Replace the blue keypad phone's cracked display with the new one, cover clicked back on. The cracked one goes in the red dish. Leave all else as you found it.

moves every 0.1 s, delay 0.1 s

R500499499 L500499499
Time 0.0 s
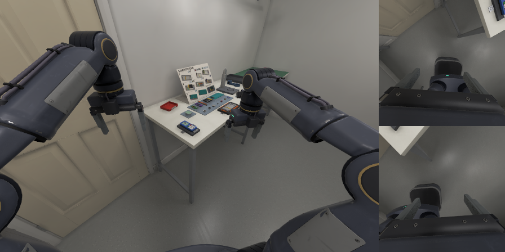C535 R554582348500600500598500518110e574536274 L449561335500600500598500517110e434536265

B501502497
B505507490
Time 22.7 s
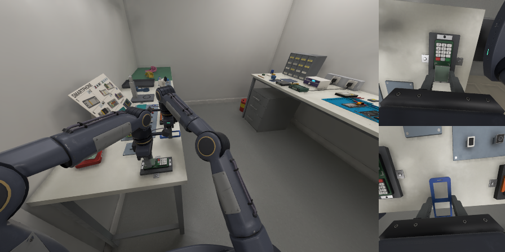C535 R476609386500600500485500599047e522569325 L459612341500600500515500401035e431538270

L501504499
hold
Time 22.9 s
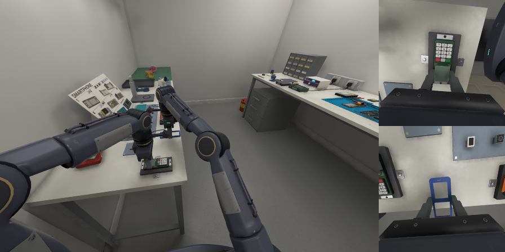C535 R476609386500600500485500599047e522569325 L459613341500600500515500401035e431538270

L501501499
hold
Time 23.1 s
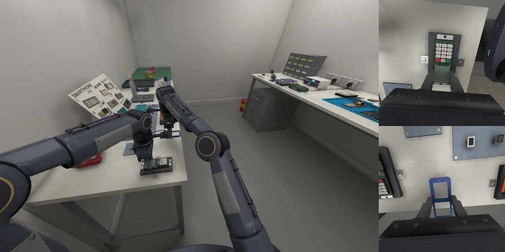C535 R476609386500600500485500599047e522569325 L459614341500600500515500401035e431538270

L500500499
L500500499500500500511
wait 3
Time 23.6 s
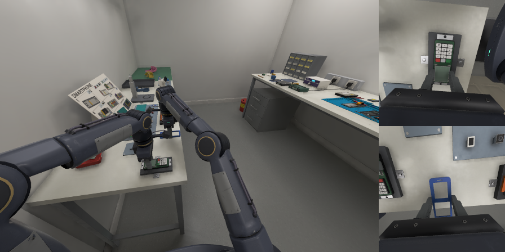C535 R476609386500600500485500599047e522569325 L459614341500600500515500401035e431538270

hold
hold
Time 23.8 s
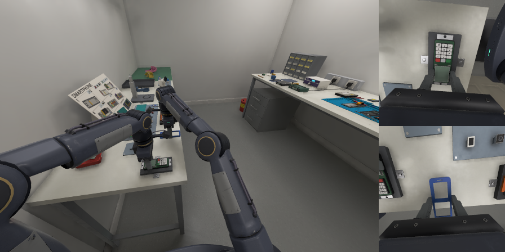C535 R476609386500600500485500599047e522569325 L459614341500600500515500401046e431538270

hold
hold
L501492499
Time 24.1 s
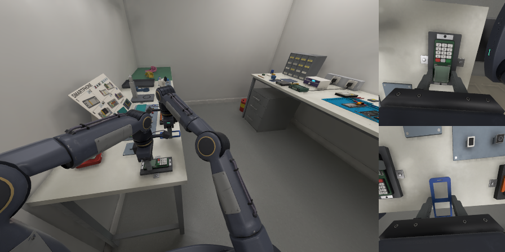C535 R476609386500600500485500599047e522569325 L459614341500600500515500401046e431538270

L500484499
L496476499
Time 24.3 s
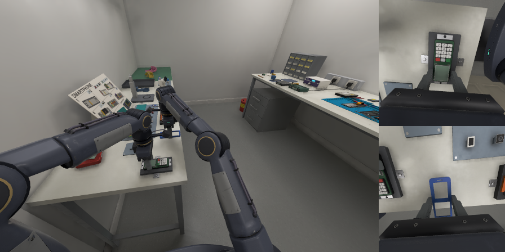C535 R476609386500600500485500599047e522569325 L459611341500600500515500401046e430538269

R500499498 L488473498
R499499491 L473481495
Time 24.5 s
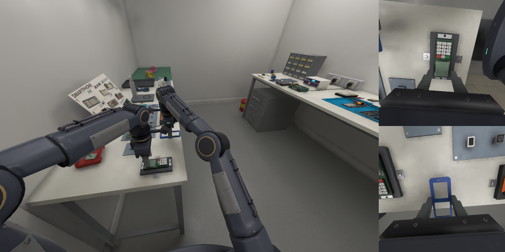C535 R476609386500600500485500599047e522569325 L456605341500600500515500401046e430537267

R496499483 L459493493
R494498471 L453498492
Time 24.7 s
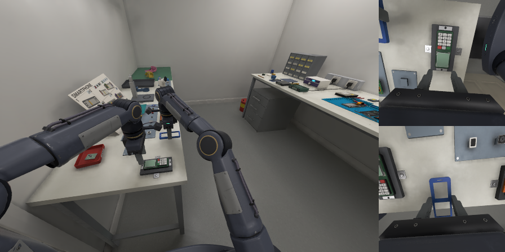C535 R475608383500600500485500599047e525566324 L448603340500600500515500401046e427537264

R491497461 L452498492500499500500
R490497455e519476484 L457498492
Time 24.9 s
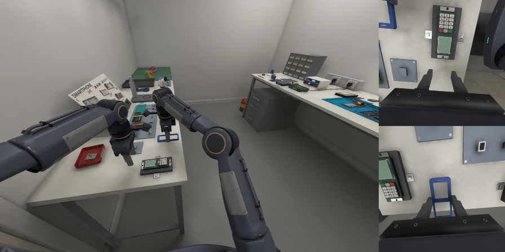C535 R473608375500600500485500599047e529560320 L437603338500600500515500401046e424537261

R489497451 L460499493
R489497451 L470499495
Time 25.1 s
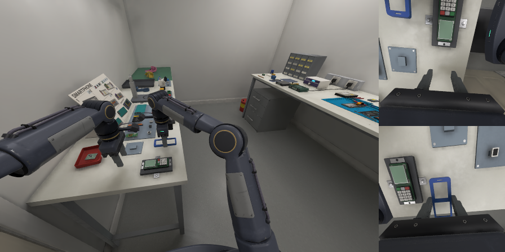C535 R471608364500600500485500599047e533555316 L428603337500600500515500401046e423537259

R489497453 L481498497
R491498456 L491499498
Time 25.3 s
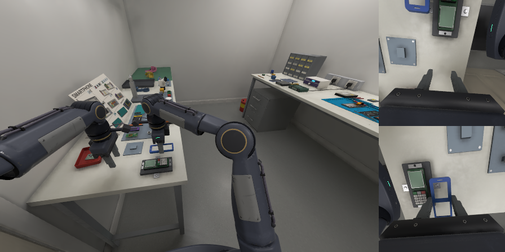C535 R468607354500600500485500599047e535551312 L424603336500600500515500401046e422537258

R492500461
R494505474
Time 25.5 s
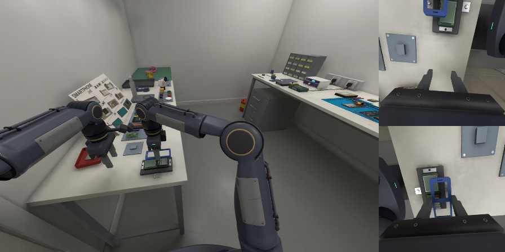C535 R467607347500600500485500599047e536549310 L423603336500600500515500401046e422537258

R498510488
R500508496 L501499500
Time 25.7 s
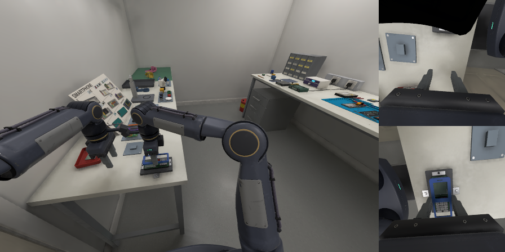C535 R465609343500600500485500599047e536547308 L423603336500600500515500401046e422537258

hold
hold
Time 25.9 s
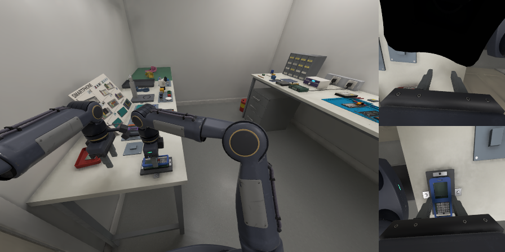C535 R465610342500600500485500599047e536548308 L423603336500600500515500401046e422537258

hold
R501503500
R500508500
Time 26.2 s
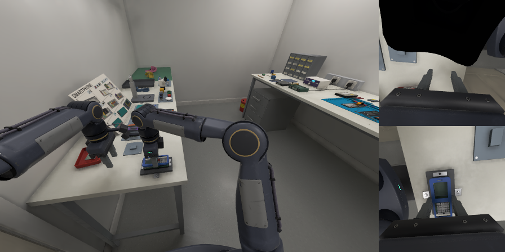C535 R465611343500600500485500599047e536548309 L423603336500600500515500401046e422537258

R500509500
R501508499
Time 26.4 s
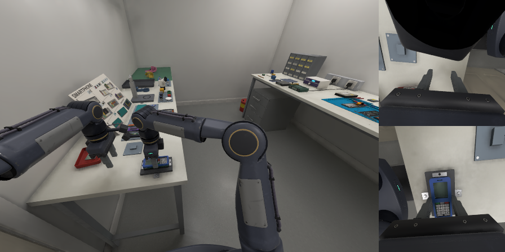C535 R465613343500600500485500599047e536548309 L423603336500600500515500401046e422537258

R501507499
R501507500
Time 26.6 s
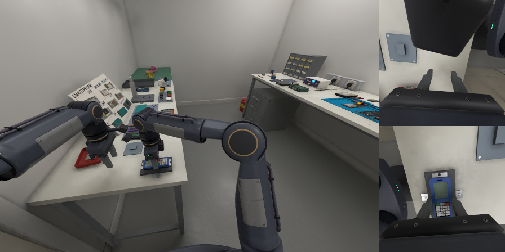C535 R465614343500600500485500599047e536548309 L423603336500600500515500401046e422537258

R501509500
R501511500
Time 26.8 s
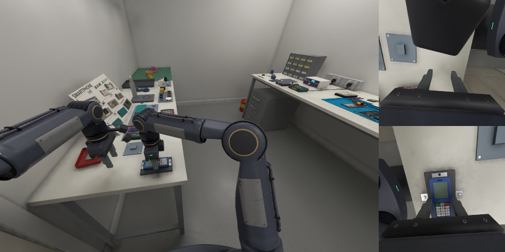C535 R465614343500600500485500599047e536548310 L423603336500600500515500401046e422537258

hold
R501512500
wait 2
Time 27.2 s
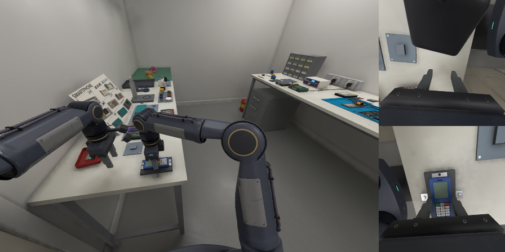C535 R465614343500600500485500599047e536548310 L423603337500600500515500401046e422537259

R501508500
R501505500
R501501500
R501498499
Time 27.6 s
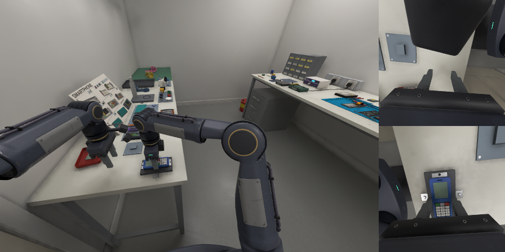C535 R465614343500600500485500599047e536548309 L423603336500600500515500401046e422537258

hold
hold
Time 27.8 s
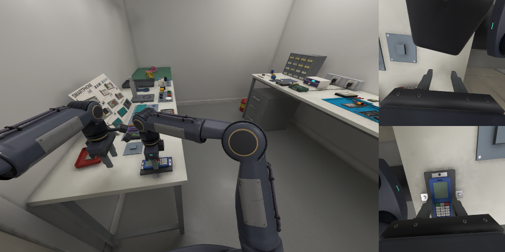C535 R465614343500600500485500599047e536548309 L423603336500600500515500401046e422537258

R501498500500500500519
hold
hold
